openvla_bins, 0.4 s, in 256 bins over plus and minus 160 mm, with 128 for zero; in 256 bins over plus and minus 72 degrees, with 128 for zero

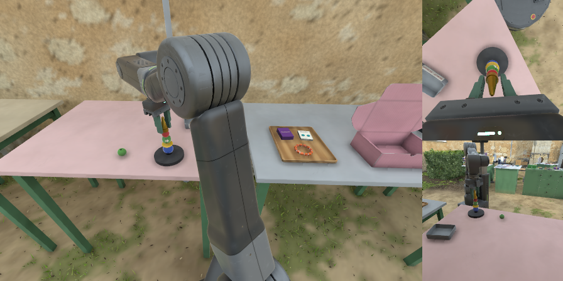R -176 -50 684, 0 81 59, -50 51 -70, 35. Base. Camera 510, 0 -81 -59

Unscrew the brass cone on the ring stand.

128 128 128 128 128 128 34 128 128 128
